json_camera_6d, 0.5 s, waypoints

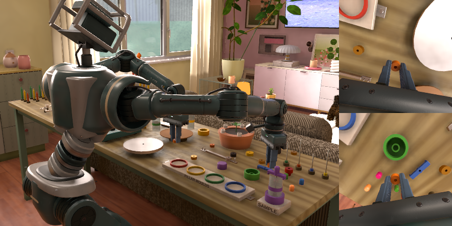R 368 183 1250, -1 97 25, -14 -25 96, 20. L 26 113 1495, 0 97 26, -72 -18 67, 21. Base. Camera 562, 0 -96 -26
{"right": {"position": [0.368, 0.183, 1.250], "rotation": [-0.990, 0.028, -0.141, -0.144, -0.251, 0.957], "gripper": 0.020}, "left": {"position": [0.026, 0.113, 1.495], "rotation": [-0.696, 0.184, -0.694, -0.718, -0.182, 0.672], "gripper": 0.021}, "base": [0.000, 0.000, 0.000]}

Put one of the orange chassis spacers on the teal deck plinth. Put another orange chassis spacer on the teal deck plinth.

{"right": {"position": [0.223, 0.090, 1.279], "rotation": [-0.990, 0.025, -0.141, -0.142, -0.251, 0.958], "gripper": 0.010}, "left": {"position": [-0.080, 0.019, 1.518], "rotation": [-0.661, 0.187, -0.726, -0.750, -0.180, 0.637], "gripper": 0.011}, "base": [0.000, 0.000, 0.000]}
